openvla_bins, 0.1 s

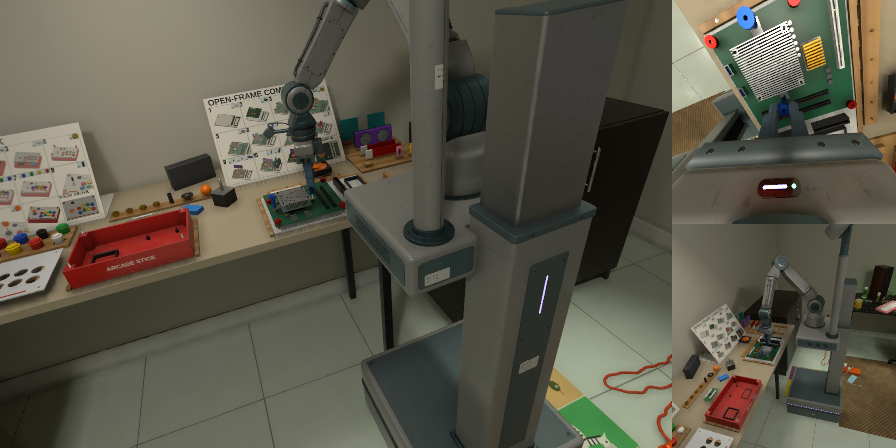R -70 -119 1070, 11 84 52, -5 -52 85, 16. Base. Camera 544, -11 -85 -52

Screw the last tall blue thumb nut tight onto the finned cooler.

128 130 129 128 128 128 0 128 128 128
